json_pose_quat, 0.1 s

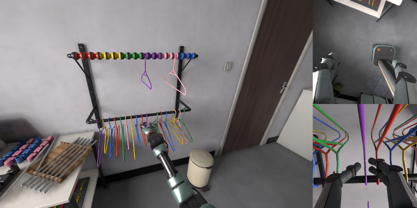R 771 -343 181, 95 -26 -17, 26 96 0, 17, tips 0 -18 146, 12 16 147, -12 16 147. L 350 400 353, 0 0 -100, 0 -100 0, 126, tips 0 75 145, 12 -74 147, -12 -74 147. Base. Head -30 23. Camera 133 -45 642, 80 -46 -39, -50 -87 0
{"right": {"position": [0.771, -0.343, 0.181], "rotation": [0.640, 0.101, 0.757, -0.086], "gripper": 0.017, "thumb": [0.000, -0.018, 0.146], "index": [0.012, 0.016, 0.147], "middle": [-0.012, 0.016, 0.147]}, "left": {"position": [0.350, 0.400, 0.353], "rotation": [0.002, 1.000, 0.000, -0.001], "gripper": 0.126, "thumb": [0.000, 0.075, 0.145], "index": [0.012, -0.074, 0.147], "middle": [-0.012, -0.074, 0.147]}, "base": [0.000, 0.000, 0.000], "head": [-0.525, 0.402]}

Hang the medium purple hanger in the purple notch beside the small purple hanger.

{"right": {"position": [0.784, -0.343, 0.168], "gripper": 0.016, "middle": [-0.012, 0.017, 0.147]}, "left": {"position": [0.349, 0.400, 0.353]}}
